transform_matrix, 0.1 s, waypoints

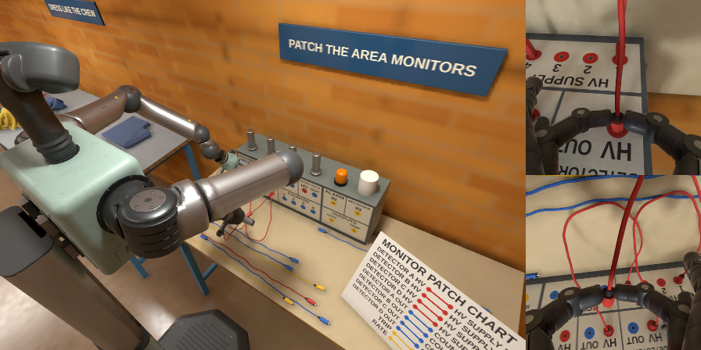R 451 -77 153, 58 5 -82, 0 100 5, 8, tips 0 -18 130, 23 77 145, 0 7 133, -23 78 145. L 656 110 172, 55 -8 -83, 8 100 -5, 8, tips 0 18 129, 23 -78 145, 0 -8 132, -23 -77 145. Base. Camera -61 -646 1071, 55 48 -68, 59 -80 -9
right matrix: -0.818 -0.004 0.576 0.451 0.028 0.998 0.047 -0.077 -0.575 0.055 -0.816 0.153; gripper: 0.008; thumb: 0.000 -0.018 0.130; index: 0.023 0.077 0.145; middle: 0.000 0.007 0.133; ring: -0.023 0.078 0.145
left matrix: -0.830 0.079 0.552 0.656 0.039 0.996 -0.083 0.110 -0.556 -0.048 -0.830 0.172; gripper: 0.008; thumb: 0.000 0.018 0.129; index: 0.023 -0.078 0.145; middle: 0.000 -0.008 0.132; ring: -0.023 -0.077 0.145
base: 0.000 0.000 0.000

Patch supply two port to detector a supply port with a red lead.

right matrix: -0.818 -0.005 0.576 0.458 0.028 0.998 0.047 -0.053 -0.575 0.055 -0.816 0.149; gripper: 0.000; thumb: 0.000 -0.007 0.124; index: 0.023 0.078 0.145; middle: 0.000 -0.010 0.121; ring: -0.023 0.077 0.145
left matrix: -0.830 0.078 0.553 0.634 0.038 0.996 -0.084 0.110 -0.557 -0.049 -0.829 0.193; gripper: 0.012; thumb: 0.000 0.021 0.129; index: 0.023 -0.080 0.144; middle: 0.000 -0.011 0.132; ring: -0.023 -0.080 0.144
